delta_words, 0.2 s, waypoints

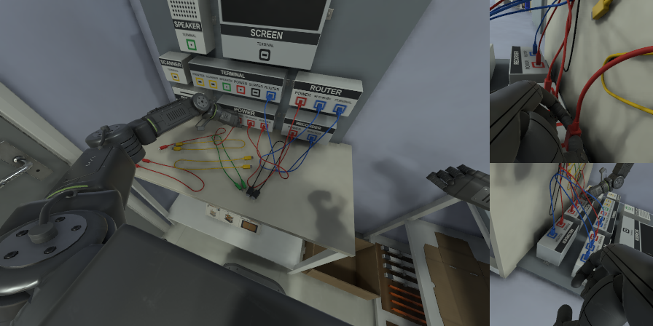R 494 338 220, 39 42 82, -90 0 43, 13, tips 15 22 90, 15 57 91, 6 36 62, -8 34 55, -18 33 50. L -44 484 595, 23 76 60, -93 0 36, 2, tips 15 -28 90, 15 -48 92, 5 -38 52, -8 -37 47, -18 -35 42. Base. Head 21 52. Camera 1394, 0 79 61, 100 0 0

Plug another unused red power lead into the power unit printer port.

R right 0 open 1t500500500m500500500r500500500l500500500 L right 3 up 1 away 5 tipaway 0 close 2t501487493i502512492m500500499r500499499l500500500 B500500500
